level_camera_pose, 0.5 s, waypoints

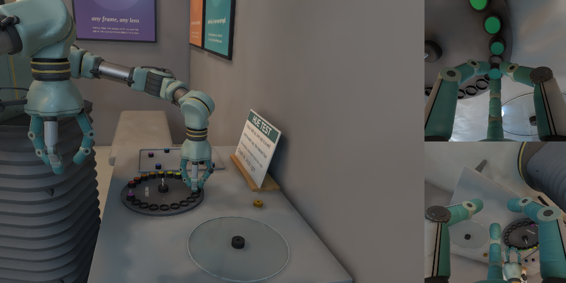R -266 237 543, 0 100 0, -21 0 98, 39, tips 0 -28 147, 24 14 147, -24 14 147. L -32 441 864, 0 100 0, 88 0 48, 16, tips 0 15 146, 14 -9 145, -14 -8 146. Base. Camera 491, 1 33 94, 100 -5 0
R433559386500600500479500598039t500500500i500500500m500500500 L492610466500600500588500548016t500500500i500500500m500500500 B500500500

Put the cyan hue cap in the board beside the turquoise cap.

R433559386500600500479500598040 L492612466500600500588500548001t500491495i489507494m512506494
